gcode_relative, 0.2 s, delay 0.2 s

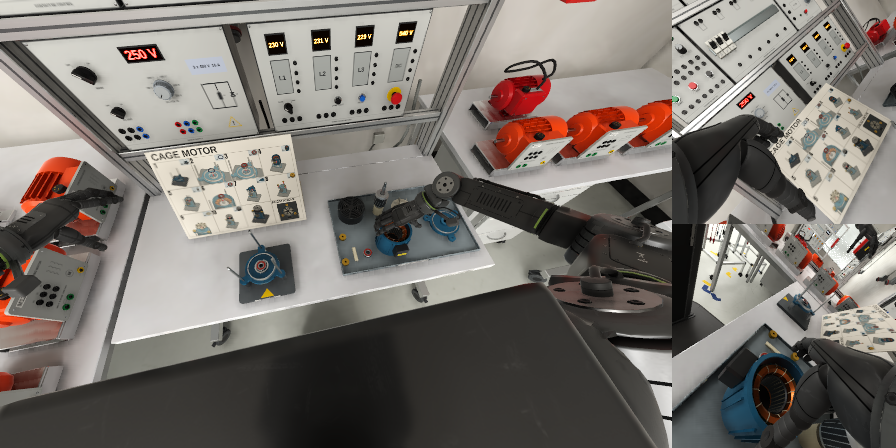R 403 -271 104, 0 0 -100, 3 100 0, 81, tips 13 -28 92, 18 106 93, 3 107 94, -11 107 91, -25 103 73. L 429 381 337, 38 -18 -91, -82 38 -42, 81, tips 13 10 103, 18 -89 104, 3 -90 105, -11 -90 102, -24 -88 86. Base. Camera 118 -14 719, 49 -10 -86, -20 -98 0

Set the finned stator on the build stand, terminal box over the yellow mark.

G4 P0
